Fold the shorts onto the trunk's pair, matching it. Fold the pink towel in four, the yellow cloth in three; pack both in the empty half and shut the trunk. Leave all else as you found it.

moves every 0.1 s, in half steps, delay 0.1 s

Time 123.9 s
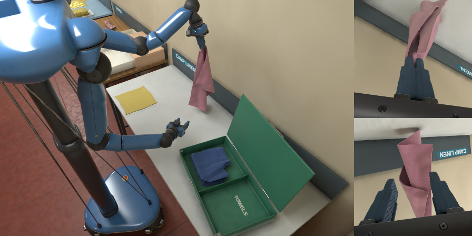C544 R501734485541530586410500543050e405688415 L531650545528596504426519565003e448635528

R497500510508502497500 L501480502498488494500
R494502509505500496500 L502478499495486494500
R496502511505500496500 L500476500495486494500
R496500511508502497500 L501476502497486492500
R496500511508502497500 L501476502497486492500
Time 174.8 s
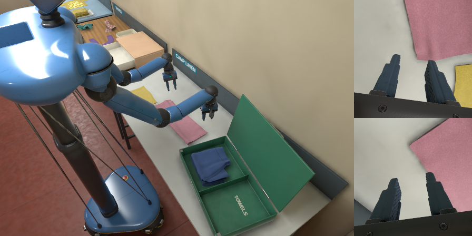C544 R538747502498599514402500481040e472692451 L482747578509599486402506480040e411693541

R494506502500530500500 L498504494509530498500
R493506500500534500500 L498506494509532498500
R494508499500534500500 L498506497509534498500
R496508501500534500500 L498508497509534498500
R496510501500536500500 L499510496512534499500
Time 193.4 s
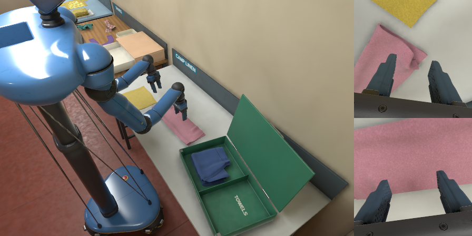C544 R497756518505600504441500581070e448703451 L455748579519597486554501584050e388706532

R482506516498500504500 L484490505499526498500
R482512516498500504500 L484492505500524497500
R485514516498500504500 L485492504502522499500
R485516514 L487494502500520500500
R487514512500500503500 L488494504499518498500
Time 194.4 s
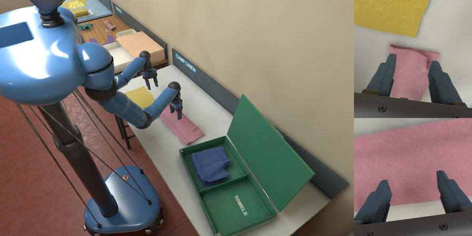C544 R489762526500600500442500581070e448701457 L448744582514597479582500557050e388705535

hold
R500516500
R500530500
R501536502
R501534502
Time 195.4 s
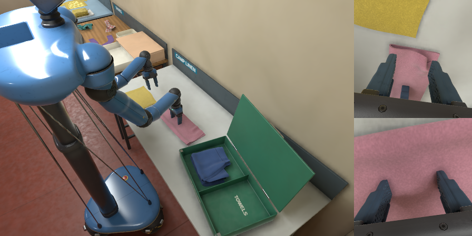C544 R489774526500600500442500581070e449700458 L448744582514597479582500557050e388705535

hold
R500502500
R500504500
hold
R500502500
R500504500
hold
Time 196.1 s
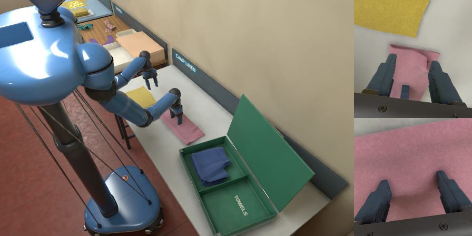C544 R489774526500600500442500581070e449699459 L448744582514597479582500557050e388705535

R500504500
hold
hold
R500504500
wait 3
R500506500
hold
R500504500 L500500500
hold
hold
R500504500500502500490
R499504498500502500490
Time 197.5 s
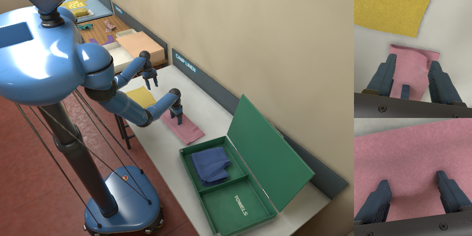C544 R489775526500600500442500581070e449699459 L448744581514597479582500557050e388705535

R499506498500500500490
hold
R499504498500500500492
hold
hold
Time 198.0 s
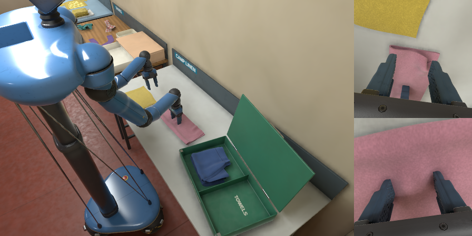C544 R489775526501600501442500582060e449699459 L448744581514597479582500557050e388705535

R499506498
hold
hold
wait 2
R499506498498500501490
R499506498498500501490
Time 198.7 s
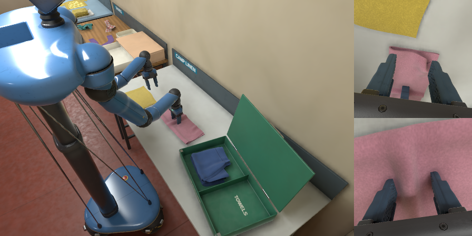C544 R489775526501600501442500582053e449699459 L448744581514597479582500557050e388705535

R499506498500500500490
hold
R500506497500500500490
hold
hold
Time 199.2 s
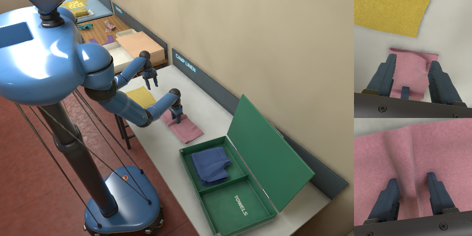C544 R489775526501600501442500582043e449699459 L448744581514597479582500557050e388705535

hold
R499506498
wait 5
R499506498498500501490
R499506498498500501490
R499508498500500500490
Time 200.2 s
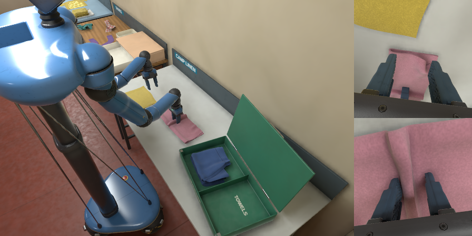C544 R489775526500600500442500582037e449699459 L448744581514597479582500557050e388705535

R499506498500500500490
R500506497500500500495
hold
hold
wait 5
R499506498498500501490
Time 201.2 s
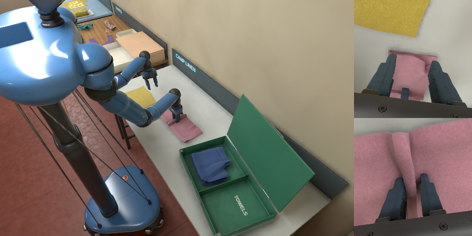C544 R489775526501600501442500582024e449699459 L448744581514597479582500557050e388705535

R499506498498500501490
R500506497500500500490
hold
R499508498500500500492
R499506498498500501492
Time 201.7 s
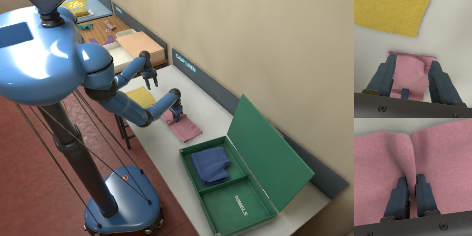C544 R489775526500600501442500582011e449699459 L448744581514597479582500557050e388705535

R499506498498500501495
R499506498500500500495
R500506497500500500495
R500506497500500500495
hold
hold
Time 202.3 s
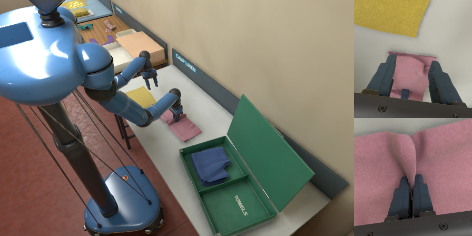C544 R489775526500600501442500582009e449699459 L448744581514597479582500557050e388705535

hold
R499504498
hold
R499506498
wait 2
R500502497 L500496500
R500490497e501482502 L500484500e500482500
R499472498e501462502 L501468502e500464500
R500456500e501454502 L500454500e500456500
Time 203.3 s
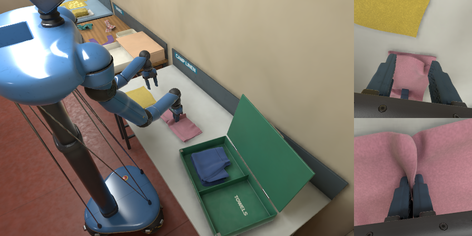C544 R489773526500600500442500582008e449698458 L448743581514597479582500557050e388704535

R499448498e499458498 L499446498e501458502
R499448498e499460498 L499448498e501458502
R499456498e500458500 L500458500e500458500
R500460500e501458502 L500460500e500458500
R500464500e501458502 L500464500e499460498
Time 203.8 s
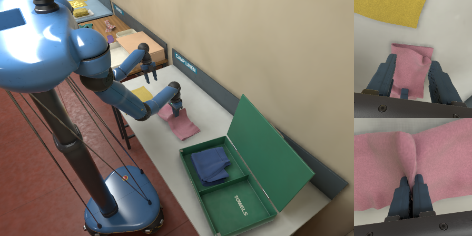C544 R489759526500600500442500582008e449684458 L448728581514597479582500557050e388689535

R500476500e502462503 L500476500e498466497
R500490500
hold
hold
hold
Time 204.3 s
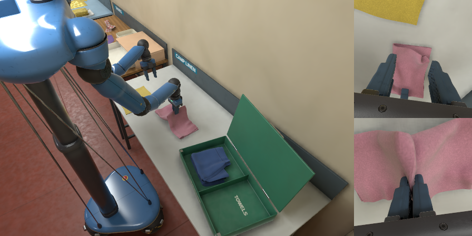C544 R489755526500600501442500582008e449679459 L448724581514597479582500557050e388685535

hold
R498486501 L497506502498500497500
R497474502 L494512505495500496500
R496468505 L490514507494500495500
R496464505498500501500 L492516509494500495500
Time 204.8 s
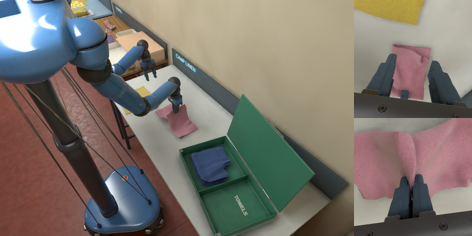C544 R489753526500600501442500582008e449680458 L447726582516596477582500557050e388685535

R494460509 L490520510494500495500
R494458512 L488520511491500494500
R492458513 L488522514490500493500
R489456516 L488524514490500493500
R486454518 L485526514490500493500
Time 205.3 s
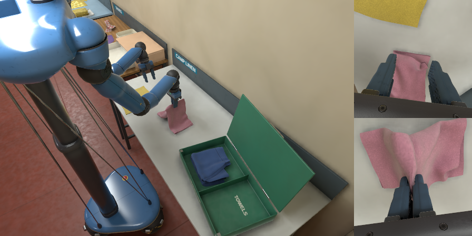C544 R487742529500600500442500582008e448679459 L445731585521593469582500557050e386684538

R486456521 L485526514491500492500
R484460522 L485526514490500493500
R482462526 L485526514490500493500
R482466526 L488522514492500493500
R482470526 L488520511492500493500
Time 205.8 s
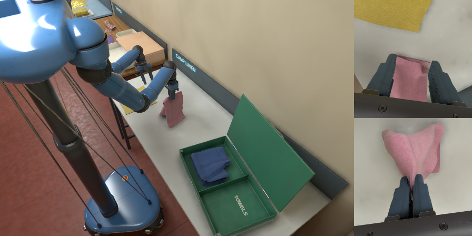C544 R483730535500600500442500582008e448677464 L441739589528587460583500556050e385683543

R482474526 L490518510492500493500
R482478523 L490518510492500496500
R482480523 L492514509493500498500
R486484521 L492512509495500496500
R494490512
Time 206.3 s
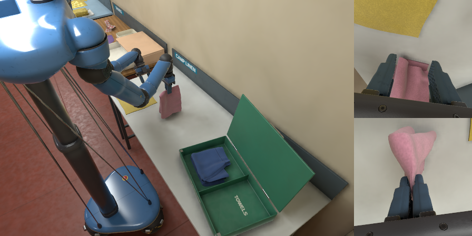C544 R478724542500600500442500582008e447674469 L438744592532583453583500556050e385680549

R497496502
hold
hold
hold
hold
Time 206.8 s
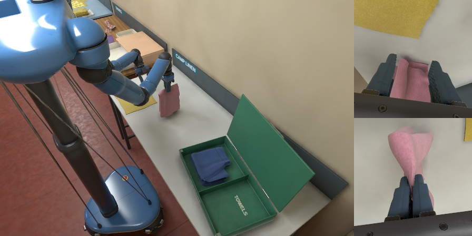C544 R477723543500600500442500582008e447673470 L437745593533582452583500556050e385680550

hold
hold
hold
hold
hold
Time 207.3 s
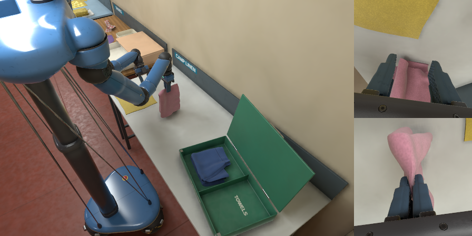C544 R477723544500600500442500582008e447673470 L437745593533582452583500556050e385680550

hold
hold
hold
hold
hold
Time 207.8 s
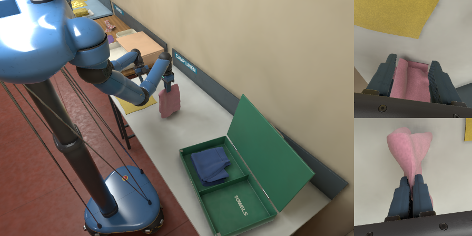C544 R477723544500600500442500582008e447673470 L437745593533582452583500556050e385680550

hold
hold
hold
hold
hold
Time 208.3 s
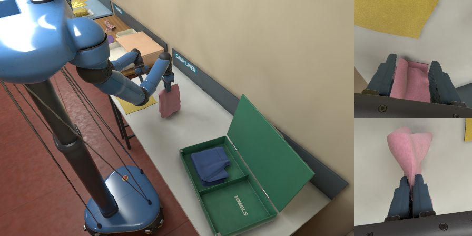C544 R477723543500600500442500582008e447673470 L437745593533582452583500556050e385680550

hold
hold
hold
hold
hold
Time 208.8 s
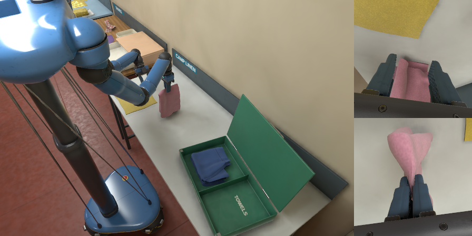C544 R477723544500600500442500582008e447673470 L437745593533582452583500556050e385680550

hold
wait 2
R502500499
R506504491
R511508482
R515510476
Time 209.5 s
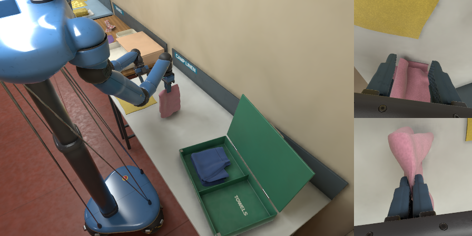C544 R478724542500600500442500582008e447674469 L437745593533582452583500556050e385680550

R516510475
R517516472
R518520471500502500500
R521522472503502500500
R520526470504500502500
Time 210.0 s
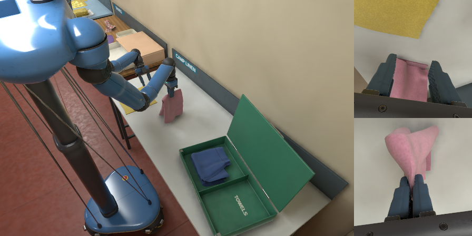C544 R483728535499600500443499582008e448677464 L437745593533582452583500556050e385680550

R520530467505502504500
R522534466505502504500
R523536468505502504500
R521536469508500504500
R520532470508500504500
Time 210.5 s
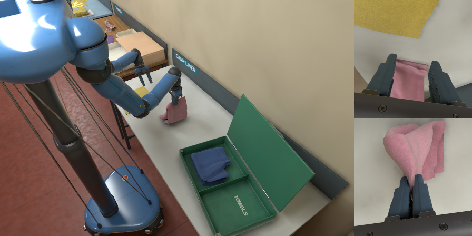C544 R489737526496600505444494582008e448680456 L437745593533582452583500556050e385680550

R518530471508500504500
R518530474505500504500
R515528476505500504500
R514524479505502504500
R513522480505500504500
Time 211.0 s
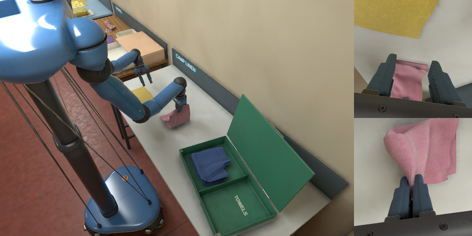C544 R494746519493599511444487582008e449683450 L437745593533582452583500556050e385680550

R510520483505500504500
R509518486504500502500
R506510491503500500500
hold
hold
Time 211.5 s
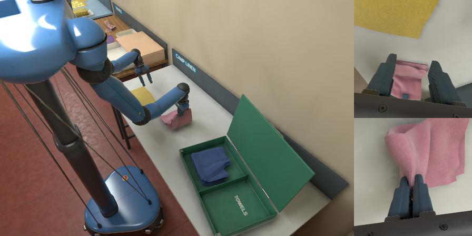C544 R496750515491599514444483581008e449684447 L437745593533582452583500556050e385680550

hold
R500498500501500502500
hold
R500500500
hold
R502500499
R507504492504500502500
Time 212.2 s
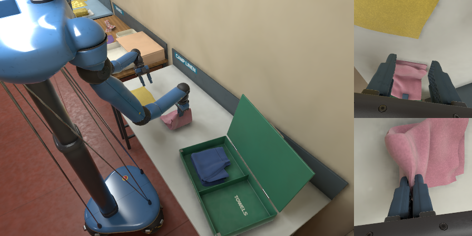C544 R496750515490598514444483581008e450684447 L437745593533582452583500556050e385680550

R511510484505500504500
R512514479506500505500
R513516478509500506500
R515518476509500506500
R516520475509500506500
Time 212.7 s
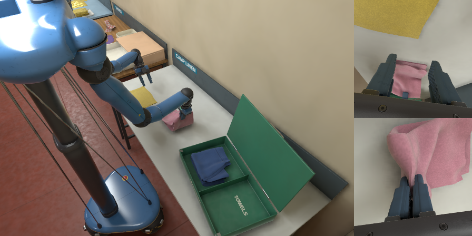C544 R500754511486597520445476580008e450684444 L437745593533582452583500556050e385680550

R516524475510500507500
R516526475513500508500
R516528475514500509500
R516530475514500509500
R516530478514500509500
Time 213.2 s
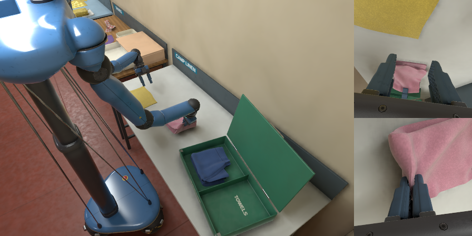C544 R504761504479593531447463577008e454684441 L437745593533582452583500556050e385680550

R513528480512500509500
R512524483509502506500
R511520484508500504500
R509518486506500505500
R507514490506500505500
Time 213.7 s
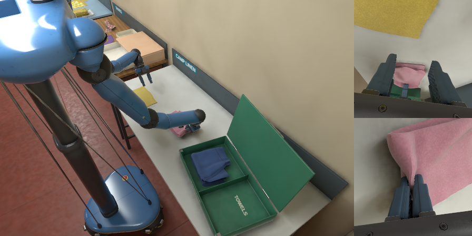C544 R508768499473588540450452572008e460682440 L437745593533582452583500556050e385680550

R504508495
hold
hold
hold
R497500500500500500537
hold
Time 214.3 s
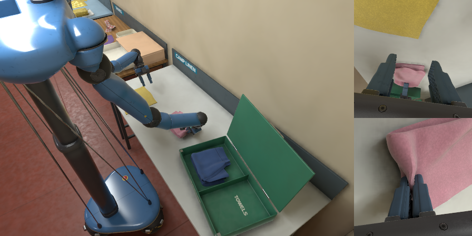C544 R508770498472587541451450572008e463681440 L437745593533582452583500556050e385680550

hold
hold
hold
hold
hold
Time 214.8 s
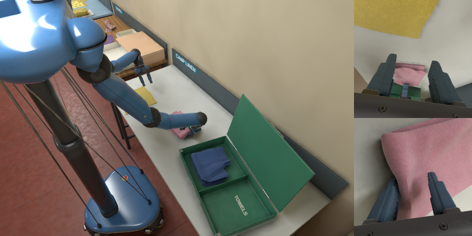C544 R508770498472587541451450572045e463681440 L437745593533582452583500556050e385680550

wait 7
R507484490499500498500
R513470480495500496500
R512462479495500496500
R510458483492500496500
R507452492488500494500
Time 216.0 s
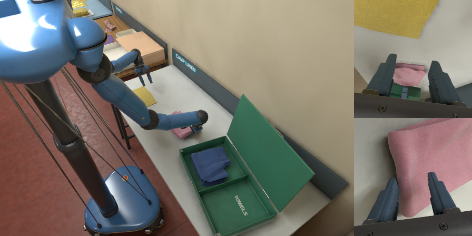C544 R510764495474588539450453573045e460683438 L437745593533582452583500556050e385680550

R503448500484500489500
R498442514479500486500
R495438526476500485500
R492442536476500485500
R492450539479500486500
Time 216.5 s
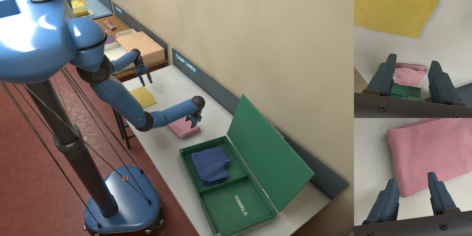C544 R511749496484596524446472579045e454685439 L437745593533582452583500556050e385680550

R490458540480500487500
R489464541484500489500
R488470544487498490500
R487478540487498492500
R488482537490500493500
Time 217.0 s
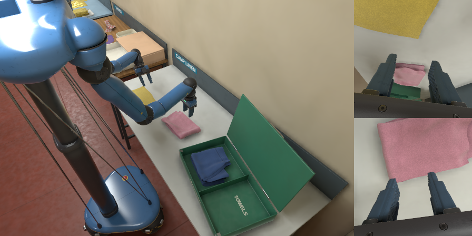C544 R508738508496600507444492582045e454682448 L437745593533582452583500556050e385680550

R490486533491500494500
R494492519
R499496506
hold
hold
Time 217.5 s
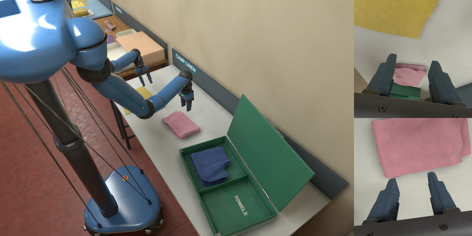C544 R506735515500600500443500582045e454680454 L437745593533582452583500556050e385680550

R490500490502492499489 L499498486503500500484
R478500481500484497500 L498498471508500501500
R475500476500482497500 L498496464508500501500
R474500475500480497500 L497494462508498501500
R472502473500478497500 L495496461508500501500
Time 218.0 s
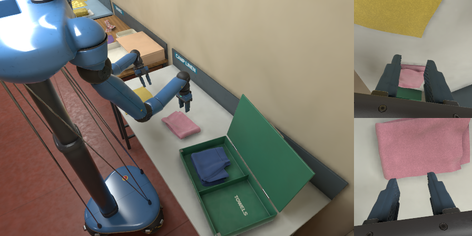C544 R502735511502600501434501576034e449683448 L437744587532584457582498557034e382684540

R471504475500478497500 L497498460510500503500
R469506476499476496500 L499498456511500502500
R467506473501474494500 L497500452511500502500
R463506471502470496500 L496500448511500502500
R459506469500468497500 L495498444512500503500
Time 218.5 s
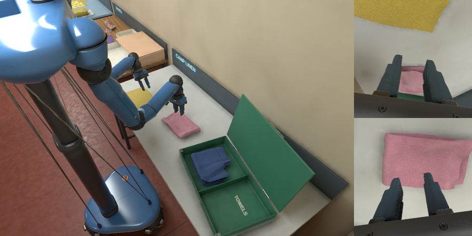C544 R494736504505600502420503560034e442687441 L436744576531589465582494556034e377688528

R459508469499468496500 L494500442514500502500
R457508467501466494500 L495500441514498502500
R456510468501464494500 L494500439514498502500
R454512469501464494500 L493502438515500504500
R454514469498464494500 L495504436515500504500
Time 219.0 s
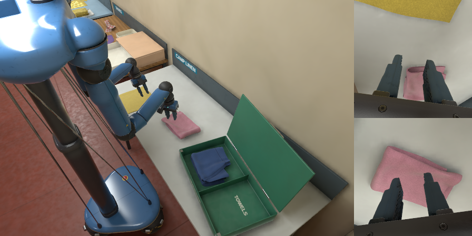C544 R483738495509600505405507531034e432690428 L435744560529593478582488556034e367691511

R454514469498464494500 L495506436515502504500
R455516474498466494500 L491508439514502505500
R455520477497466492500 L491510442512500503500
R456522478498466494500 L492514443512500503500
R459522479496468495500 L492516446512500503500
